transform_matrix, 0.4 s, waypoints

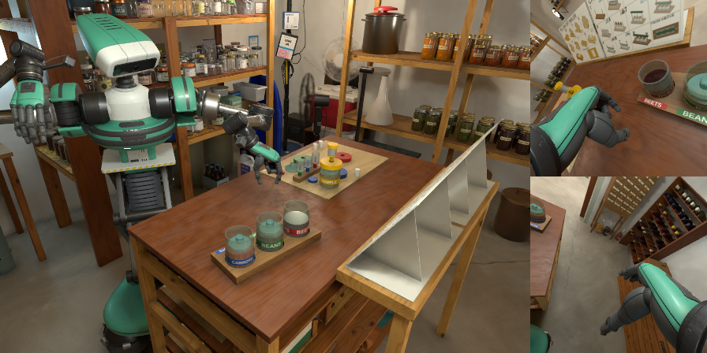R 375 -210 359, 0 0 -100, 100 0 0, 96, tips 15 -12 123, 21 106 124, 4 106 125, -13 107 122, -28 104 102. L 456 415 148, 2 0 -100, -26 -96 0, 23, tips 15 -20 124, 15 -73 126, 6 -44 74, -10 -40 66, -21 -40 59. Base. Camera 1440 76 686, -85 28 -45, 31 95 0
right matrix: 0.000 1.000 -0.002 0.375 1.000 0.000 -0.001 -0.210 -0.001 -0.002 -1.000 0.359; gripper: 0.096; thumb: 0.015 -0.012 0.123; index: 0.021 0.106 0.124; middle: 0.004 0.106 0.125; ring: -0.013 0.107 0.122; little: -0.028 0.104 0.102
left matrix: 0.965 -0.263 0.015 0.456 -0.263 -0.965 -0.001 0.415 0.015 -0.003 -1.000 0.148; gripper: 0.023; thumb: 0.015 -0.020 0.124; index: 0.015 -0.073 0.126; middle: 0.006 -0.044 0.074; ring: -0.010 -0.040 0.066; little: -0.021 -0.040 0.059
base: 0.000 0.000 0.000

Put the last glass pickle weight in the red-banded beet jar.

right matrix: 0.000 1.000 -0.002 0.375 1.000 0.000 -0.002 -0.210 -0.002 -0.002 -1.000 0.359
left matrix: 0.998 0.059 0.003 0.333 0.059 -0.998 -0.002 0.498 0.003 0.003 -1.000 0.137; middle: 0.006 -0.043 0.074; ring: -0.010 -0.041 0.066
